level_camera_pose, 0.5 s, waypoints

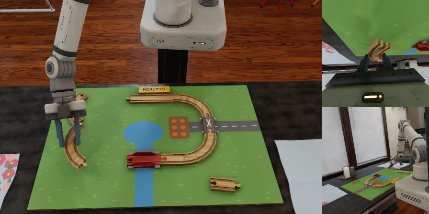R -271 755 552, 11 71 -70, 99 1 17, 37. Camera 828, 0 74 68, 100 0 0
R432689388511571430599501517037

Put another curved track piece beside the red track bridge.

R446689389533570437588500547028
